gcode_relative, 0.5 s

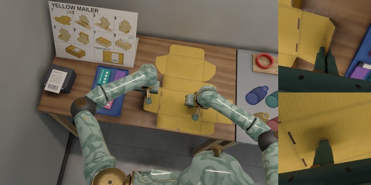R 503 -36 16, 10 16 -98, -2 99 16, 0. L 510 193 70, 0 1 -100, 0 100 1, 2. Base. Camera 87 168 1179, 36 5 -93, 15 -99 1

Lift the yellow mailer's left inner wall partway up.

T1 G91 G1 X0.0 Y0.0 Z0.0 A0.0 B0.0 C0.0 S0.2
T2 G91 G1 X0.6 Y-37.1 Z34.7 A8.2 B0.0 C0.0 S0.0
M100 (base) 0.0 0.1 0.0
